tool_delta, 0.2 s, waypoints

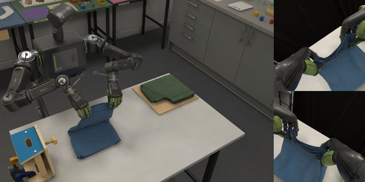R -220 1124 1221, 27 96 3, 62 -15 -77, 1, tips 17 43 123, 22 59 126, 4 59 126, -12 52 122, -28 54 109. L -100 1128 1293, -14 97 -21, -39 14 91, 0, tips 16 -45 122, 20 -61 126, 4 -59 124, -13 -54 122, -28 -56 109. Base. Camera 1315, 3 62 79, 100 -5 0

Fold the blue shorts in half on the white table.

R499503503500500500499t502525488i498482493m501491496r500501500 L498497503500500500499t503478489i500519493m500506497r500499500l500500500 B500500500
